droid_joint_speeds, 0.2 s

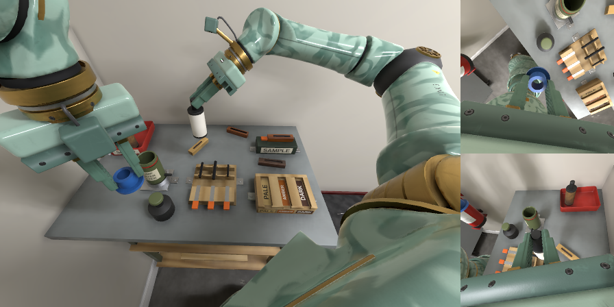R joints 108 69 -87 108 -71 65 -56, 517 -210 233, 26 75 -61, 94 -33 -1, 17. L joints 123 12 -84 104 152 -116 136, 381 -9 239, 0 0 -100, 5 -100 0, 29. Torso joints 264. Base. Head -37 47. Camera 161 -48 448, 55 -41 -73, -60 -80 0

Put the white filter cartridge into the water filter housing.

[-0.04, -0.61, 0.04, -0.07, -0.15, -0.23, 0.43, 1.00, 0.00, 0.00, 0.00, 0.00, 0.00, 0.00, 0.00, 1.00, 0.000, 0.000, 0.000, 0.00, 0.00, 0.00]
